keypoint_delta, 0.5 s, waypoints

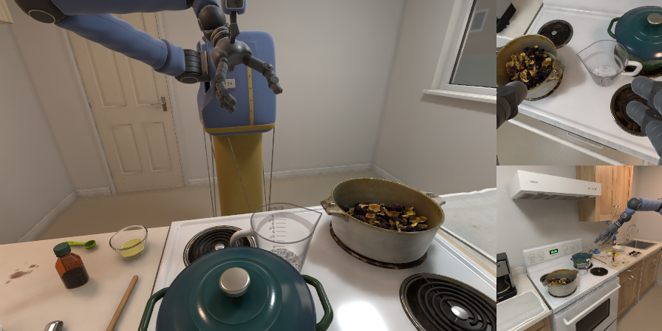R 10 78 621, 42 71 -57, -89 19 -41, 112, tips 0 -68 177, 15 66 178, -15 66 178. Camera 464, -1 41 91, 100 4 0

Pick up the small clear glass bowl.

R360572452461542485429524550t500500500i500500500m500500500
